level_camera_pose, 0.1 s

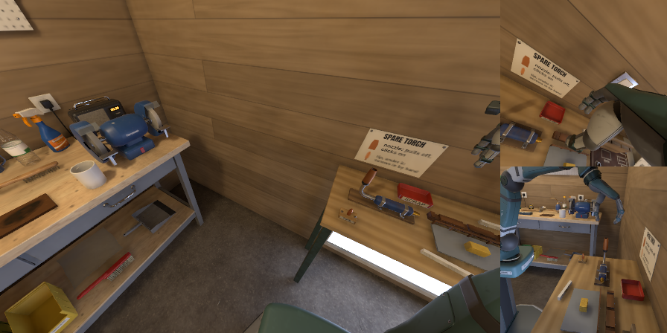R 625 278 356, 1 100 0, 74 0 68, 55, tips 15 11 124, 24 80 126, 7 83 125. Base. Camera 583, 0 66 75, 100 0 0
R656569339501600500574500568055t500500500i500500500m500500500 B500500500

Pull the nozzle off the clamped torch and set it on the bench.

R645575346500600500567500574053t500505500i500497499m500496500
